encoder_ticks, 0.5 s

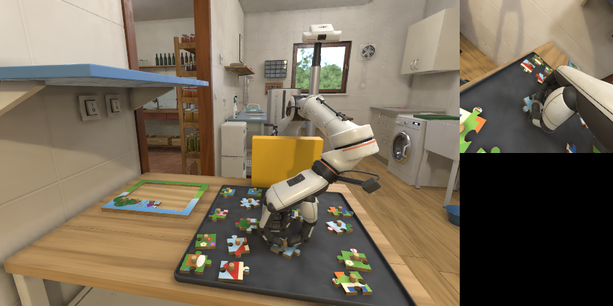R joints -9 52 50 -70 95 69, 812 -23 13, 1 -5 -100, 18 -98 5, 0, tips 24 51 155, 26 80 158, 8 61 105, -14 57 94, -30 55 85. Torso joints 360. Base. Camera 1304 -63 377, -95 -18 -26, -18 98 -1
1941,2638,2623,1255,3134,2828,0,24,51,155,26,80,158,8,61,105,-14,57,94,-30,55,85,360,0,0,2048

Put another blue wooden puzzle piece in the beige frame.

1940,2633,2616,1251,3146,2815,0,25,57,151,27,74,154,9,62,98,-14,57,88,-29,56,79,360,0,0,2048
